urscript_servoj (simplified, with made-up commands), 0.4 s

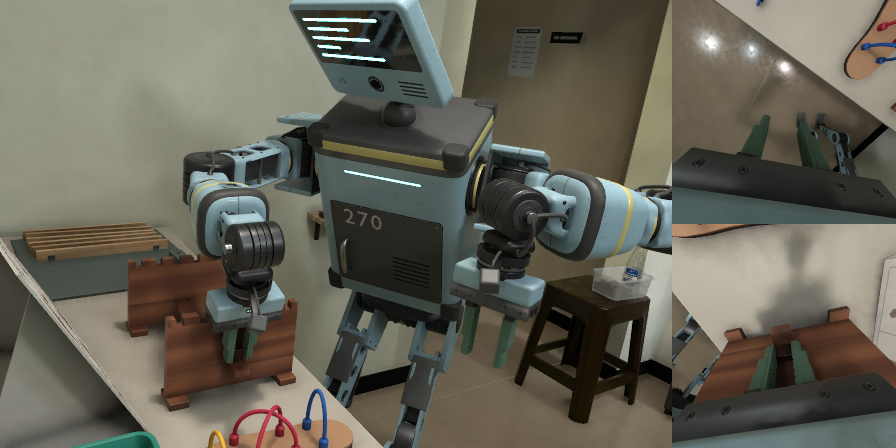R joints 111 6 -93 64 90 -100 -2, 546 -58 81, -17 -20 -97, 86 -51 -4, 21. L joints 127 59 -95 107 97 -93 36, 482 314 181, 0 -1 -100, -20 -98 1, 39. Torso joints 421. Base. Camera 1231 426 546, -87 -42 -27, -46 88 10
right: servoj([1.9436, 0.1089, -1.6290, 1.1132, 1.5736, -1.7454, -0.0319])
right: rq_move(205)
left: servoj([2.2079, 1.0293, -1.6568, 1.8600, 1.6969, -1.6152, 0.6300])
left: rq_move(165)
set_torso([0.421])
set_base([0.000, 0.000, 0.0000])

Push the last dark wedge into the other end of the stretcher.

right: servoj([1.9336, 0.1113, -1.6316, 1.1144, 1.5669, -1.7324, -0.0334])
right: rq_move(254)
left: servoj([2.2085, 1.0278, -1.6566, 1.8570, 1.6974, -1.6158, 0.6287])
set_base([0.000, 0.000, -0.0001])
